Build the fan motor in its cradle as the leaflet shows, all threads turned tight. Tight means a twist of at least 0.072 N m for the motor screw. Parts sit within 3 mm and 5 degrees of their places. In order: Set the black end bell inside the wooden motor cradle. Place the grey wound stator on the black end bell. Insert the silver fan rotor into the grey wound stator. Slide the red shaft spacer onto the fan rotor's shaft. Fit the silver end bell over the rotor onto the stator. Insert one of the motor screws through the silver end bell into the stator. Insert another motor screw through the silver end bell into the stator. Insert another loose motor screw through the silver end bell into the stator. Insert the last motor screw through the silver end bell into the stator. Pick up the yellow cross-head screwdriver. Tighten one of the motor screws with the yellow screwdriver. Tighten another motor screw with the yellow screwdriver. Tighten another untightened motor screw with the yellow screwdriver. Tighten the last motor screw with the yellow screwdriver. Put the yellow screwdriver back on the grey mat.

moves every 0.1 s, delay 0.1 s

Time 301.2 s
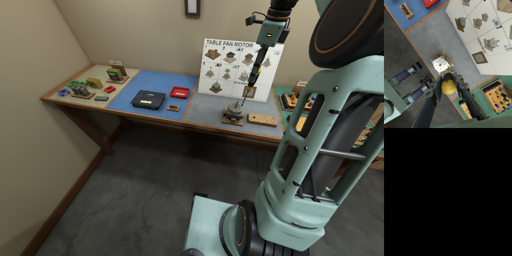C551 R564571379500600501531499595031e551509292

R500499500500446500500
R500500500500446499500
R500500500499446499500
R500500500499446499500
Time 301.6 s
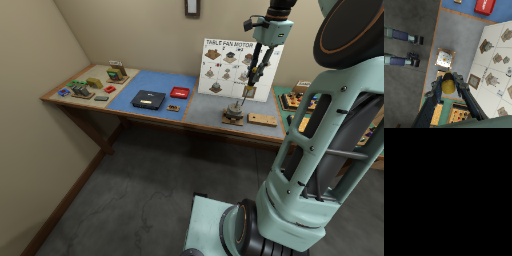C551 R564571379501600500453500588031e553510292

R500500500500447500500
R500500500500446500500e509501497
R501500500500446499500
R501500500500446499500
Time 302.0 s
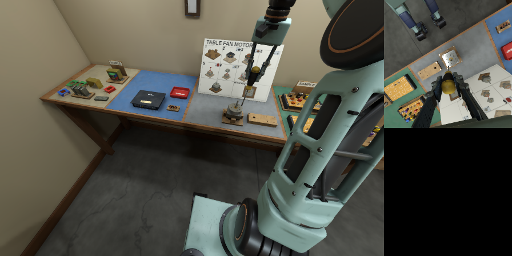C551 R564571379502600500404501526031e557510292

R499500500500447499500
R500500500499446499500
R500500500499447499500
R500500500500446500500
